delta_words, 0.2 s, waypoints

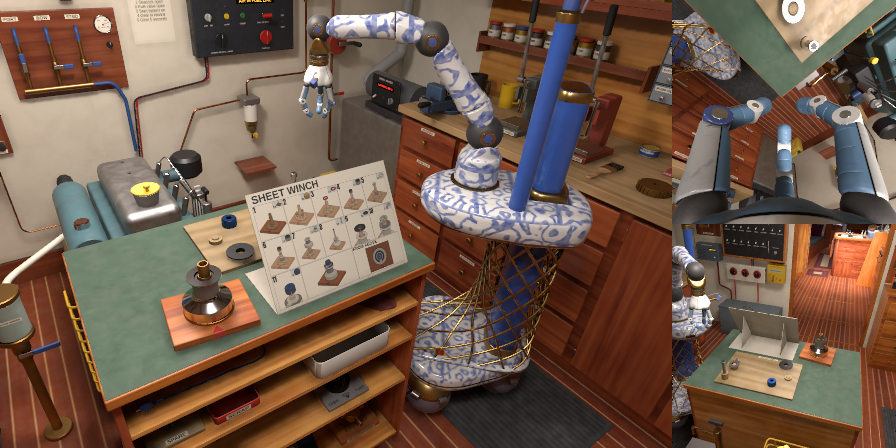R -42 476 1444, -1 100 1, -79 -1 61, 33, tips 0 -25 147, 21 12 147, -21 12 146. Base. Camera 793, 2 53 85, 100 -3 0

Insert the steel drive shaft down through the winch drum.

R left 20 down 30 near 10 tipaway 0 open 1t500500499i500500500m501500500 B499501500
